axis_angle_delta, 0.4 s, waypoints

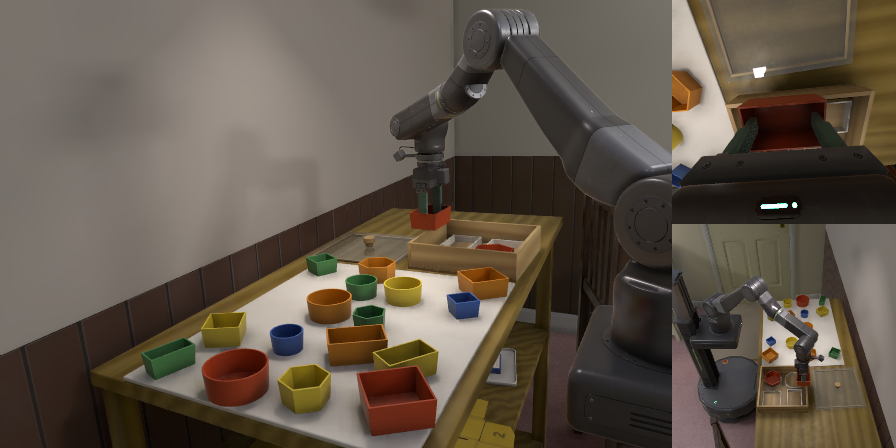R 591 -426 940, 1 0 -100, 1 -100 0, 77. Base. Camera 70 786 1243, 54 -81 -24, -84 -54 -6

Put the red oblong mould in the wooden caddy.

position: -4.2 -7.8 -0.7; rotation: 0.00 0.73 0.68 0.7; gripper: 7.9
base: 0.0 0.0 0.0
